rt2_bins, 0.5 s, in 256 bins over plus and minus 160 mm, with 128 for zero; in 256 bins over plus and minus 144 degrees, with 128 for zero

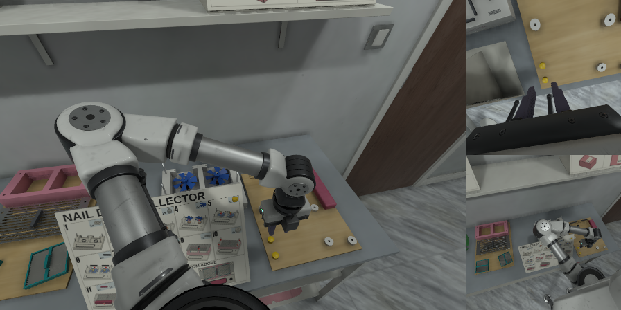R 484 -195 135, 0 1 -100, 0 -100 -1, 32. Base. Camera 250 -17 673, 70 -15 -70, -21 -98 0

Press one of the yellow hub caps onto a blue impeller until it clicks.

0 110 129 83 128 128 128 182 128 128 128
